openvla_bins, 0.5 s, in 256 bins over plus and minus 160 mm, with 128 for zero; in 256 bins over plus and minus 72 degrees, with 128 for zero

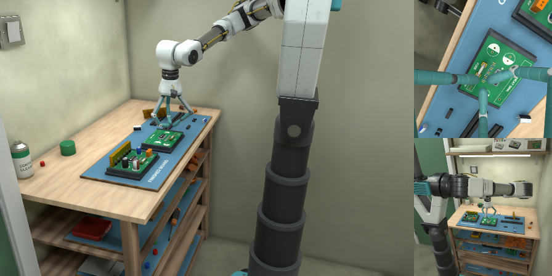R -136 -26 1245, -4 91 42, -96 -15 23, 14, tips 0 -13 168, 12 7 168, -12 7 167. Base. Camera 567, 3 -91 -42

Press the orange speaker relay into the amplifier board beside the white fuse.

128 127 128 128 128 128 26 128 125 131 130 129 132 127 129 131 128 128 128
